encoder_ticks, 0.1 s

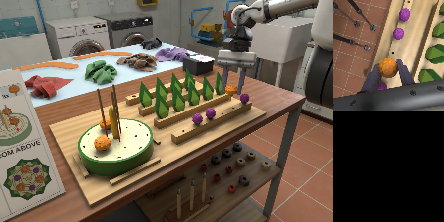R joints 87 109 -104 109 -54 77 72, 592 -197 953, -18 32 -93, 87 49 0, 38. Torso joints 678. Base. Camera 153 367 1273, 71 -50 -50, -59 -81 -3
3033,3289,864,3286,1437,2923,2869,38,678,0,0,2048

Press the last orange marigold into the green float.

3009,3291,917,3343,1442,2910,2975,29,679,0,0,2048
